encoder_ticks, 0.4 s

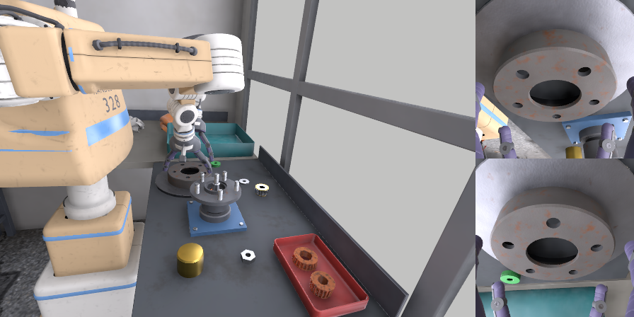R joints 95 -8 -105 104 -54 -13 31, 277 89 72, 7 38 -92, -98 19 0, 126, tips 0 -75 146, 0 74 147. L joints 99 49 -114 124 -51 5 -28, 300 192 72, -7 -39 -92, 98 -19 0, 126, tips 0 75 146, 0 -74 147. Torso joints 487. Base. Camera 237 -662 427, 25 89 -38, 97 -24 8
3131,1955,853,3234,1429,1905,2397,126,0,-75,146,0,74,147,3179,2604,752,3459,1463,2108,1732,126,0,75,146,0,-74,147,487,0,0,2048

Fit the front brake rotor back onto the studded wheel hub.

3123,1958,847,3233,1433,1899,2390,126,0,-75,146,0,73,147,3169,2599,750,3452,1468,2102,1726,126,0,75,146,0,-73,147,487,0,0,2048
